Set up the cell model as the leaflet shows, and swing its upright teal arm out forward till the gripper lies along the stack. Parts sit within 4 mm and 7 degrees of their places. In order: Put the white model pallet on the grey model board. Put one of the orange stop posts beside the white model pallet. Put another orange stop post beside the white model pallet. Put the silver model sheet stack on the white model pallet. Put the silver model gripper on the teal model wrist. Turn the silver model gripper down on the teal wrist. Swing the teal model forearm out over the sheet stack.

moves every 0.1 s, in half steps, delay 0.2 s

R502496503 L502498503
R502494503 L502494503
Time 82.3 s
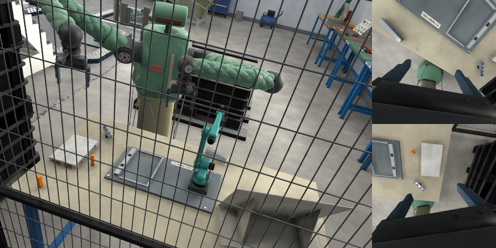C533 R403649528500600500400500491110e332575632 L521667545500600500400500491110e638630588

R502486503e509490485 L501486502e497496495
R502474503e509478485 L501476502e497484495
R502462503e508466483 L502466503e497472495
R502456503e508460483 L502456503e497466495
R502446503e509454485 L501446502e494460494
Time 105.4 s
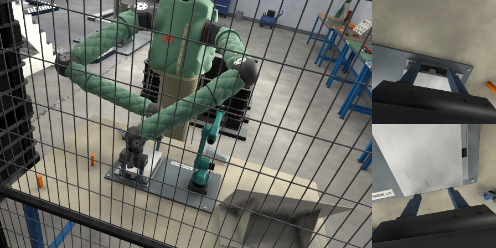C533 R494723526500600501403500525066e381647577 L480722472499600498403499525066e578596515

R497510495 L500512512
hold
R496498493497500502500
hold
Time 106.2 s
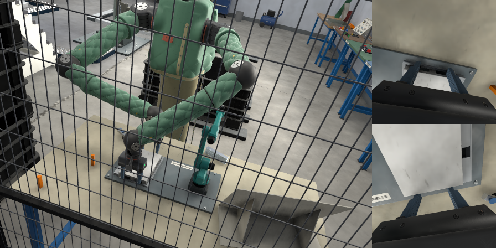C533 R494726526500600501403500526066e381648577 L480726472500600499403500526066e577599515

R503448505500498500478 L508442497
R497422499502494499500e492460488 L528416503498500501500e531460504
R487412494502488499500 L545404507e550450508
R454432477500484500500 L562402508e562448512
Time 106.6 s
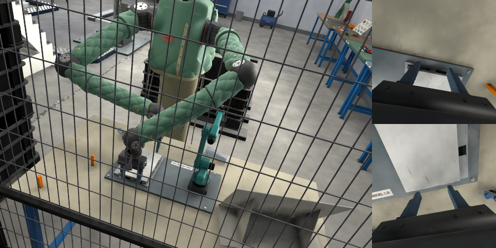C533 R494719527500600500403500524054e380644576 L481718471500600499403500526066e581592515

R424466463500482500500 L573408510
R407490455500484500500 L576414511
R405494452500484500500 L578416510e573462522
R402494451500482500500 L579414511e574458526
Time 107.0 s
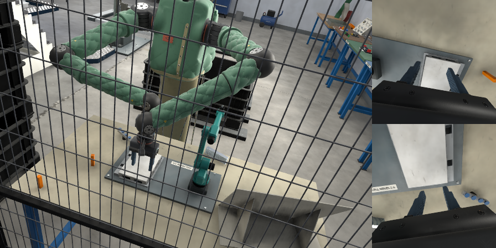C533 R483708521500600500401500513044e371636579 L494699472499600498403499526066e598580519

R404494455498482501500 L579412511e571462528
R401494454498484501500 L580412513e574476531
R401494454500484500500 L580410513e585502533
R403494453500484500500 L580412510e584508534
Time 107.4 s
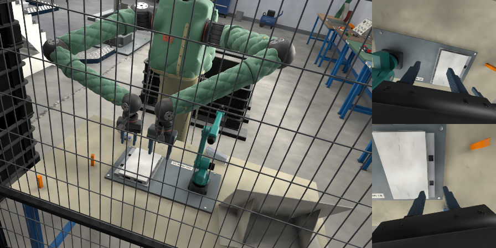C533 R464708511500600500400500501044e362631586 L510682474499600498403499526066e616570526

R406496453498482501500 L580414510e570494536
R405494452498482501500 L580412510e563480538
R411498457498484501500 L577412512e562482541
R434508471500488500500 L579412511e554484539
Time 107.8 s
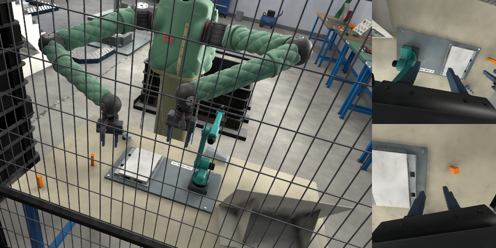C533 R444707501500600500401500489044e356628591 L527665476499600499403499526066e635567536

R461522484500490500500 L580414513e556486543
R487518494 L586420511e554490544
R497506499 L590430511
L597442514
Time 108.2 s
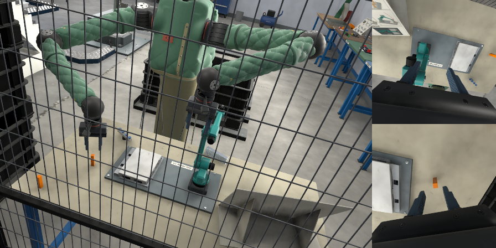C533 R432710495500600500402500480044e354628592 L543647478499600499403499526066e651563548

L602452515e557512549
L607466515e557516551
L611476517e555524553
L611488517e555536553
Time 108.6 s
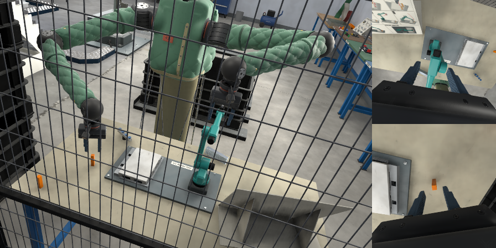C533 R432710495500600500402500480044e354628592 L564636480499600499403499526066e666566561

L612492516502500499500e550534551
L615496516
L612498516
L614496515
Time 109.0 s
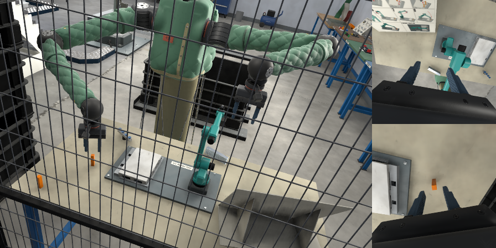C533 R432710495500600500402500480044e354628592 L588635483499600499403499526066e680574575

L612496516
L611496517e531534549
L605498516e524530541
L584496513e518524531
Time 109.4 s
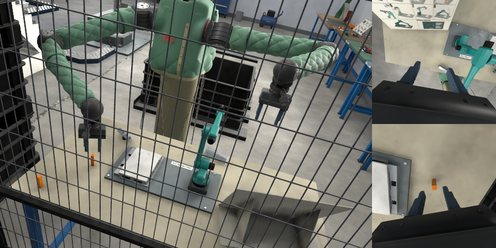C533 R432710495500600500402500480044e354628592 L612635486499600499403499526066e690585590

L561496510
L533494507
hold
hold
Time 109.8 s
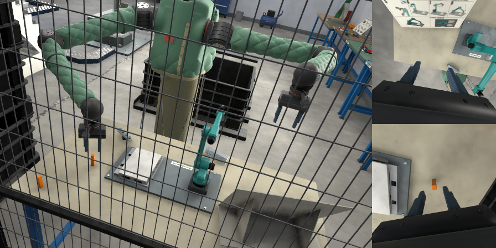C533 R432710495500600500402500480044e354628592 L628635487499600499403499526066e694590597

hold
hold
hold
R498496504 L498496504
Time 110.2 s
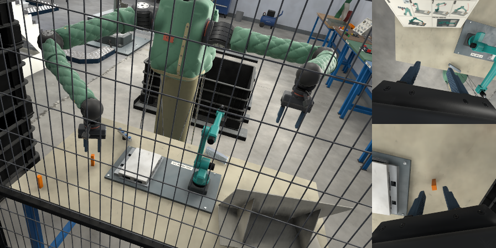C533 R432710495500600500402500480044e354628592 L629635488499600500403499526066e694590597

R496496505 L495496503
hold
L496494505
hold
hold
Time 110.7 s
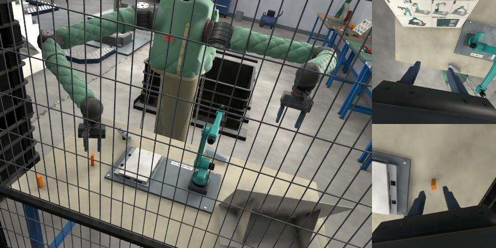C533 R432710495500600500402500480044e354628593 L628634488499600500403499526066e694590597

R498506501499508498500
R498518501499516498500
R497534502500516500500
R498542501500510500500
R498544501
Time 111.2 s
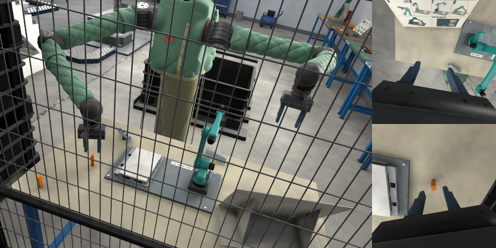C533 R432713495500600500401500487044e355631593 L628634488499600500403499526066e694590597

R499542503497502499500
R499524503e514512489
hold
R498496501500500500500
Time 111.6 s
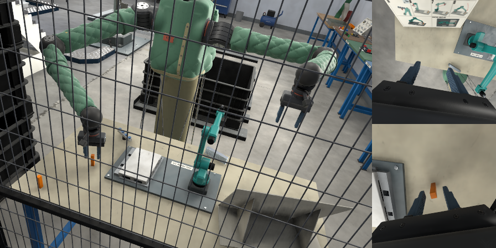C533 R431722495500600499400500490044e356635593 L628635488499600500403499526066e694590597

R498496504500500500460
R498496501500500500460
R498498501500500500460
R498498501500500500469
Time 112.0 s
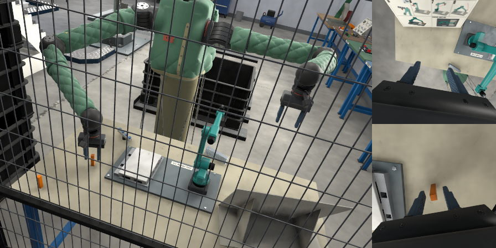C533 R431723495500600499400500490042e356634593 L628634488499600500403499526066e694591597

hold
hold
R499496503
hold
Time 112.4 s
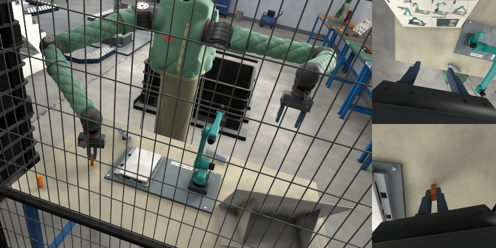C533 R431723495500600499400500490013e356634593 L628634488499600500403499526066e694591597

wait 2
R499470503
R507444503500502500500
R533432500500510500500
R568440502500518500500
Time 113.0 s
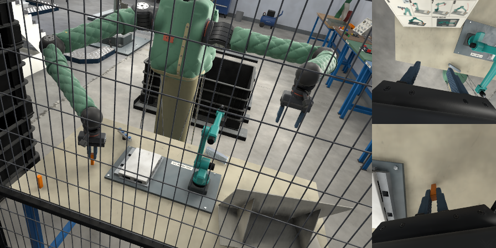C533 R432717495500600499400500491013e355632593 L628634488499600500403499526066e694591597

R595456500500526500500e550498449
R604476500500532500500e561506444
R609488499500534500500e567516445
R600492500500530500500e567520450 L497496502
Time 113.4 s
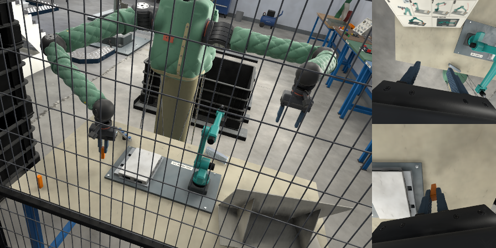C533 R449709495500600499400500509013e362630585 L629635488499600500403499526066e694591597

R568506502499520498500e551520465
R535516503499510498500
R509520503499504498500
R504512502
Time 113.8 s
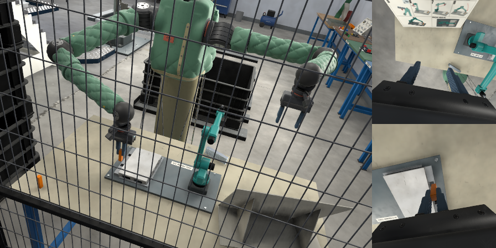C533 R464710494500600499403500524013e371633579 L628635487499600500403499526066e694590597

R501506502
hold
hold
hold
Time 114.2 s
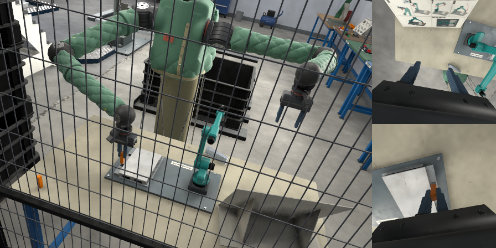C533 R465712494500600499403500524013e372635578 L628635488499600500403499526066e694590597

R499498503500502500500
hold
hold
hold
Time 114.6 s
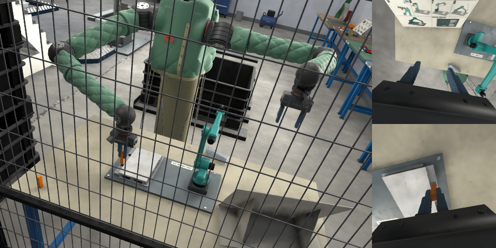C533 R466712494500600499403500525013e372635578 L628635488499600500403499526066e694590597

R499500503
R499506503498500501500
R499508503
R499508503
R498508504
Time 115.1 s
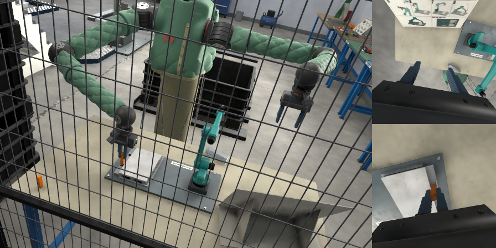C533 R466714494500600499403500525013e372636578 L628635488499600500403499526066e694590597

R498510504
R498508501
R499508503
R499508503
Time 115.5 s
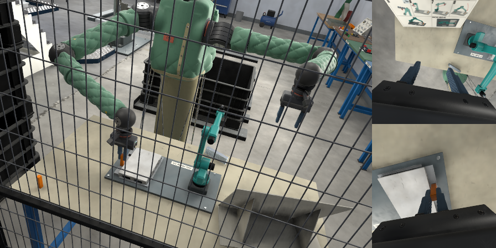C533 R466716494499600499403500525013e373637578 L628635488499600500403499526066e694590597

R499510503
R499510503
R499510503
hold
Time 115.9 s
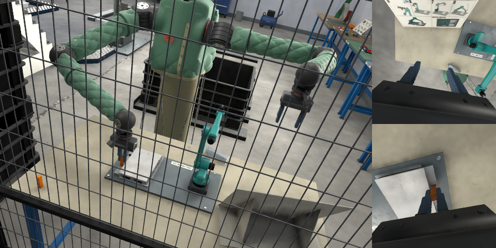C533 R466719494499600499403500525013e373638579 L628635488499600500403499526066e694590597

hold
hold
R499498503
hold
R498500501
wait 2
R499500503500500500520
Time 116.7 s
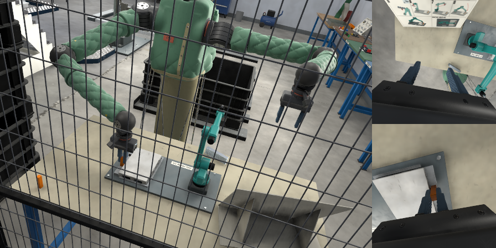C533 R466720494500600499403500525013e373639579 L628635488499600500403499526066e694590597

hold
hold
hold
R498496501
R497478502
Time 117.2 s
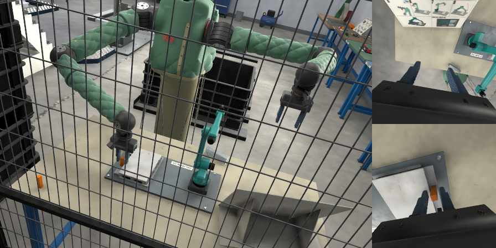C533 R466720494499600499403500525033e373639579 L628635488499600500403499526066e694590597

R493454500500500500511e502478489
R474442488
R450442475
R427458464500502500500
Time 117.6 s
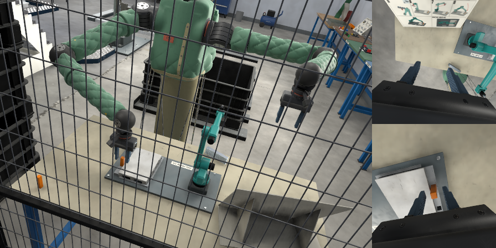C533 R465715494499600499403500525044e372635578 L628635488499600500403499526066e694591597

R414480455
R408494452500502500500e493492504
R407494451e497490499
R409494451500502500500e501492497
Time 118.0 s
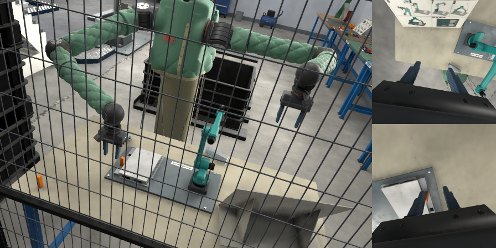C533 R450708486499600499403500526044e367631581 L628634488499600500403499526066e694590597

R410496453
R408494452
R405494452498502501500
R405494452
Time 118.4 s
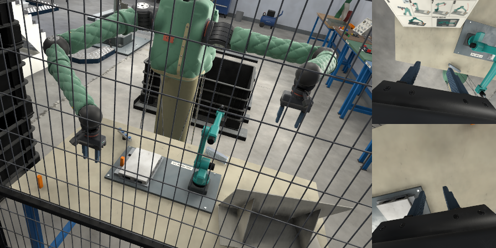C533 R431708475500600500404500527044e365629582 L628635488499600500403499526066e694591597

R408494452500502500500e520496483
R408494452500502500500e525494477
R408494452
R409494451498502501500
